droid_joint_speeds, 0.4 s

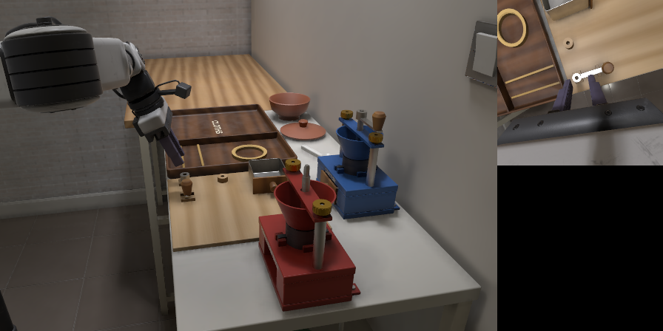R joints 31 102 -96 135 -109 78 99, 600 222 935, 37 10 -92, 16 -99 -4, 30. Torso joints 664. Camera 810 -624 1328, -6 90 -44, 100 6 -1

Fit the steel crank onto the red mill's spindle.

[-0.12, -0.03, -0.13, -0.02, -0.13, -0.01, -0.05, 0.73, 0.000]
